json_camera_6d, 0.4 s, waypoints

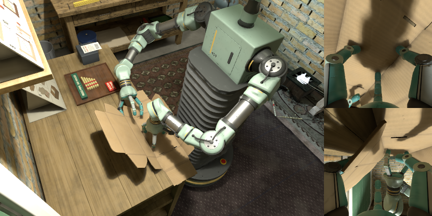R -150 33 1211, 26 96 -11, 93 -28 -24, 90, tips 0 -53 146, 46 27 146, -46 27 147. L -40 145 1200, -7 59 80, -2 80 -60, 91, tips 0 54 147, 47 -26 147, -46 -27 147. Base. Camera 1860, 7 -61 -79
{"right": {"position": [-0.150, 0.033, 1.211], "rotation": [0.265, 0.043, 0.963, 0.928, -0.282, -0.243], "gripper": 0.090, "thumb": [0.000, -0.053, 0.146], "index": [0.046, 0.027, 0.146], "middle": [-0.046, 0.027, 0.147]}, "left": {"position": [-0.040, 0.145, 1.200], "rotation": [0.997, 0.058, 0.050, -0.016, 0.802, -0.597], "gripper": 0.091, "thumb": [0.000, 0.054, 0.147], "index": [0.047, -0.026, 0.147], "middle": [-0.046, -0.027, 0.147]}, "base": [0.000, 0.000, 0.000]}

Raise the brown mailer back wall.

{"right": {"position": [-0.127, 0.031, 1.215], "rotation": [0.106, 0.083, 0.991, 0.971, -0.221, -0.086], "gripper": 0.092, "thumb": [0.000, -0.052, 0.146], "index": [0.047, 0.027, 0.146], "middle": [-0.046, 0.027, 0.147]}, "left": {"position": [-0.038, 0.151, 1.210], "rotation": [0.998, 0.039, 0.054, 0.001, 0.796, -0.605], "gripper": 0.095, "thumb": [0.000, 0.054, 0.147], "index": [0.047, -0.032, 0.148], "middle": [-0.048, -0.028, 0.147]}, "base": [0.000, 0.000, -0.001]}
